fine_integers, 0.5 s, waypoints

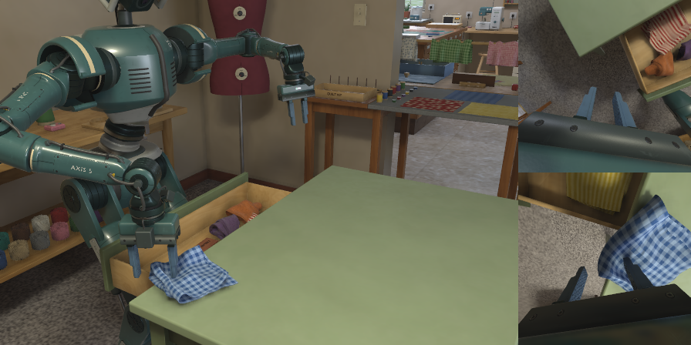R 437 -361 815, 2 2 -100, 87 49 2, 66. L 353 397 949, 13 0 -99, -64 -76 -9, 31. Base. Camera 1108 -981 1362, -52 78 -35, 84 55 -2
43737,-36137,81518,15779,27060,358,6592,35284,39725,94919,-29011,10600,-1897,3050,0,0,0

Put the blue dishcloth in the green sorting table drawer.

43237,-36291,83945,15552,25998,2609,6579,35291,39702,94942,-29011,10600,-1894,3050,-9,-1,0
